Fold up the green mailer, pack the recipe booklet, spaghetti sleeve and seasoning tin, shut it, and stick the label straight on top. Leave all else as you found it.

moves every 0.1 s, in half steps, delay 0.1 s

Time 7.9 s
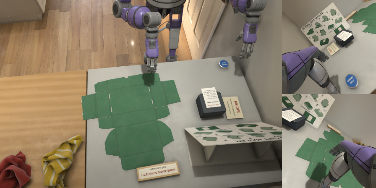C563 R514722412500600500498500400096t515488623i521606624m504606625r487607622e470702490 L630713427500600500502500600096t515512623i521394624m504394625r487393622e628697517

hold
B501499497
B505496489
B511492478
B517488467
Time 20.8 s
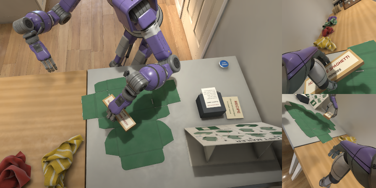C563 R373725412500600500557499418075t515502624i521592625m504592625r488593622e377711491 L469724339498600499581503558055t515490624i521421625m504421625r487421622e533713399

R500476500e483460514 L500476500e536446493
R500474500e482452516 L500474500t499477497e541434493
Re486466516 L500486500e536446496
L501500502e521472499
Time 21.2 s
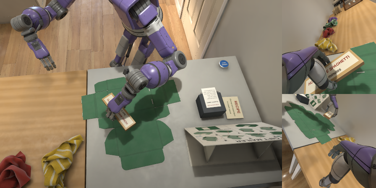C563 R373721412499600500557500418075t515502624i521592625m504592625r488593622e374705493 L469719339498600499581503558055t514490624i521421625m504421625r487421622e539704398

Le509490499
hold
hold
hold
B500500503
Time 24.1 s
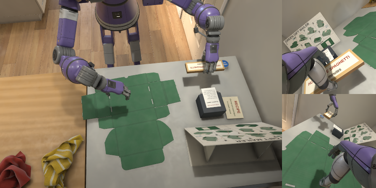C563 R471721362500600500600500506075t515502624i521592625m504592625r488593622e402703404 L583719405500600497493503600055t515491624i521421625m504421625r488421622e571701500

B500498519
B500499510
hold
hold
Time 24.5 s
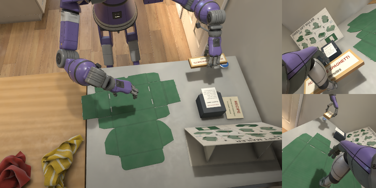C563 R476721362500600500599500511075t515502624i521592625m504592625r488593622e404703402 L586719411500600497488503599055t515491624i521421625m504421625r488421622e570701503

L500506500500502500500
L500536500500516500500
L499570498500530500500
L499586498500538500500
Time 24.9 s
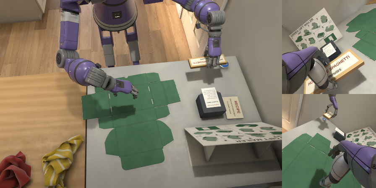C563 R476721362500600500599500510075t515502624i521592625m504592625r488593622e404703402 L586723411500600497493503600055t515491624i521421625m504421625r488421622e570701504

L500590500500536500500
L500598500499526498500
L500598500499512498500t500477497r500502500
L500568500
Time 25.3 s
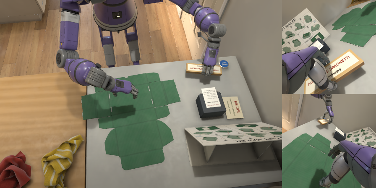C563 R476721362500600500599500510075t515502624i521592625m504592625r488593622e404703402 L586742411499600497517503599055t515491624i521421625m504421625r488421622e567704504

L500538500
hold
L498502501500500500500
hold
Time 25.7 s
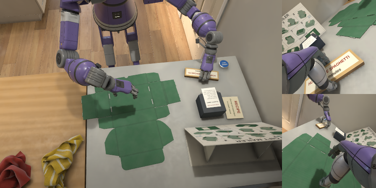C563 R476721362500600500599500510075t515502624i521592625m504592625r488593622e404703402 L586752411500600497518503598055t514490624i521421625m504421625r488421622e565707503

hold
L500500500t501482498i499511499m501504499
Lt500494500i500504500m500501500r500501500
Lt500501500i500499500m500499500r500499500
Lt500501500i500499500r500499500
Lt500501500i500498500m500498500r500498500
Lt500502500i500498500m500498500r500497500
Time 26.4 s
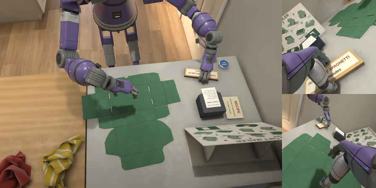C563 R476721362500600500599500510075t515502624i521592625m504592625r488593622e404703402 L586752411500600497518503598058t514493624i521419625m504419625r488420622e565707503

Lt500505500i500493500m500494500r500493500
Lt500506500i500492500m500492500r500491500
Lt501503500
Lt501500500
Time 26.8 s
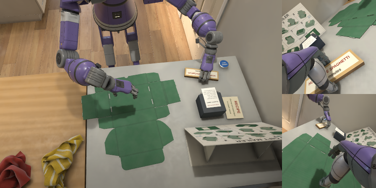C563 R476721362500600500599500510075t515502624i521592625m504592625r488593622e404703402 L586752411500600497518503598071t514498624i521411626m504412625r488411622e565707503

L500494500
L496464498500502500500
L491436494500508500500
L480446487500520500500
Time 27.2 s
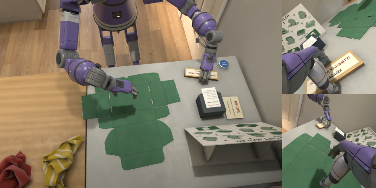C563 R476721362500600500599500511075t515502624i521592625m504592625r488593622e404703402 L586749411500600497519503598072t515497624i521410626m504410625r488410622e566706503

L467470478499532503500
L462486474498536504500
L461490473498538504500e512498464
L458492472497538502500
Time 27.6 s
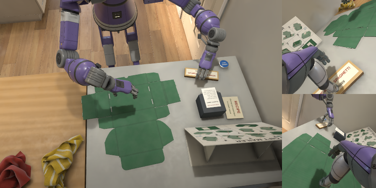C563 R476721362500600500599500510075t515502624i521592625m504592625r488593622e404703402 L580741407498600497538504593072t515497624i521410626m504410625r488410622e570702499

L458492472497540502500
L459494474498538501500
L459492474499538503500
L459492474498538504500
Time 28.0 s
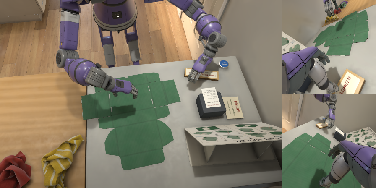C563 R476721362500600500599500510075t515502624i521592625m504592625r488593622e404703402 L570739401496600496565506576072t515497624i521410626m504410625r488410622e573702488

L461492473498536504500
L458494472497536502500
L458492472497538502500
L458492472498538504500
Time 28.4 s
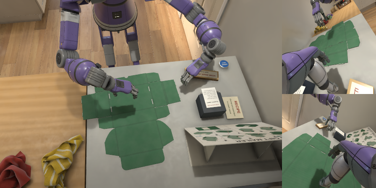C563 R476721362500600500599500510075t515502624i521592625m504592625r488593622e404703402 L561738395493600496583508554072t515497624i521410626m504410625r488410622e573702476

L461492473499538503500
L458492472498538501500
L462492474497534502500
L476496485498522501500
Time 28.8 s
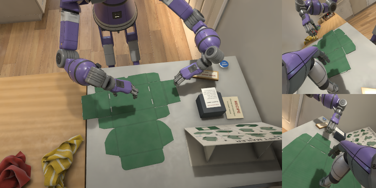C563 R476721362500600500599500510075t515502624i521592625m504592625r488593622e404703402 L552736389490599497595510529072t515497624i521410626m504410625r488410622e570702464

hold
hold
hold
hold
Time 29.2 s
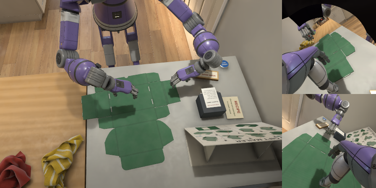C563 R476721362500600500599500511075t515502624i521592625m504592625r488593622e404703402 L550736388489599497597511523072t515497624i521410626m504410625r488410622e570702462

hold
Lt500501500i499497500m500505499r500501500
Lt500506500i497492500m500522491r500516497
Lt500511500i496488499m501541470r501541480
Lt500513499i495488498m502537456r502547455
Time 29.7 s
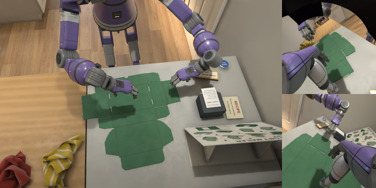C563 R476721362500600500599500510075t515502624i521592625m504592625r488593622e404703402 L550736388489599497597511523070t515504625i518402625m504436613r488431616e570702462

Lr502529452
Lr501509471
Lm501502493
Lm500501495r500500495
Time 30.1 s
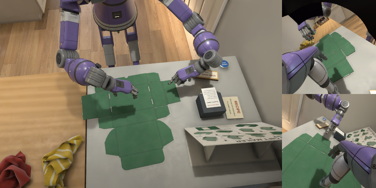C563 R476721362500600500599500510075t515502624i521592625m504592625r488593622e404703402 L550736388489599497597511523072t515512623i515394624m506456579r490460571e570702462

R500502500 Lt500494501i500503501
R500514500 L497506499t500488501i500508502
R498528501 L494512499t500486500i500511501
R498536501 L492516498t500488496i500512500
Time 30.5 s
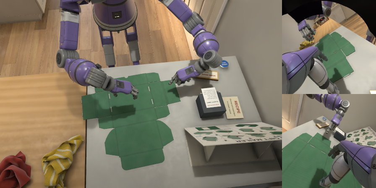C563 R476723362500600500599500511075t515502624i521592625m504592625r488593622e404704402 L549737388489599497597511523059t515503624i515400625m506457574r490460566e570703462

R498536501 L492516498t500489489i500511493
R498534501 L493514500t500488484i500513486
R498534501500502500500 L493514500t501490491i501511491
R498536501 L492514498t500487499i501515494m500500498r500499498
